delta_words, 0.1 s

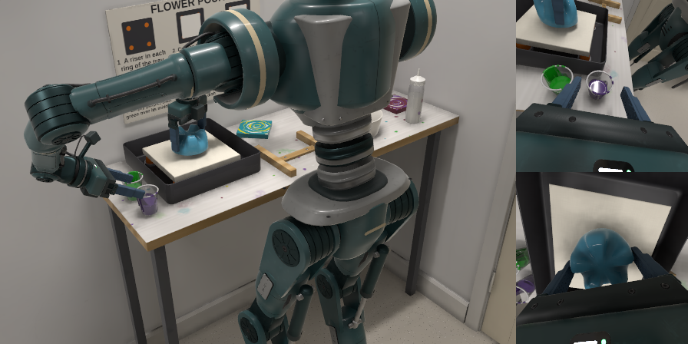R -211 669 1329, -7 100 6, 55 -1 83, 100. L -318 670 1090, 72 54 43, 51 1 -86, 72. Base. Camera 758, -1 51 86, 100 3 0

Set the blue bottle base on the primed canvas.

R down 2 away 2 tipaway 0 close 1 L right 0
